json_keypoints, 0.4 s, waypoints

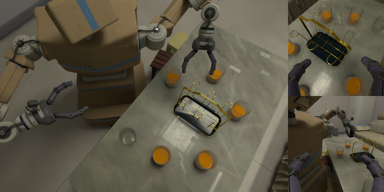R 367 -51 319, -49 86 -12, 87 49 -3, 107, tips 0 -62 146, 0 61 147. L 260 453 239, 59 -14 -79, -15 -99 7, 107, tips 0 62 146, 0 -61 147. Camera 677 167 906, -43 4 -90, 11 99 -1
{"right": {"points": [426.4, -154.2, 333.5, 312.1, -82.1, 321.1, 422.4, -19.6, 316.7], "thumb": [0.0, -62.3, 146.2], "index": [0.0, 61.2, 146.9]}, "left": {"points": [188.5, 470.6, 334.0, 250.3, 390.8, 243.2, 269.1, 515.9, 234.7], "thumb": [0.0, 62.0, 146.3], "index": [0.0, -61.3, 146.9]}}

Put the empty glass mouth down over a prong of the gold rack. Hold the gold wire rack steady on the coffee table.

{"right": {"points": [443.3, -147.2, 264.5, 352.8, -55.3, 250.1, 444.2, -18.6, 247.5], "thumb": [0.0, -49.0, 148.8], "index": [0.0, 33.7, 147.5]}, "left": {"points": [230.8, 458.3, 376.7, 299.0, 406.3, 278.6, 288.3, 507.1, 270.4], "thumb": [0.0, 52.0, 146.5], "index": [0.0, -43.6, 147.0]}}
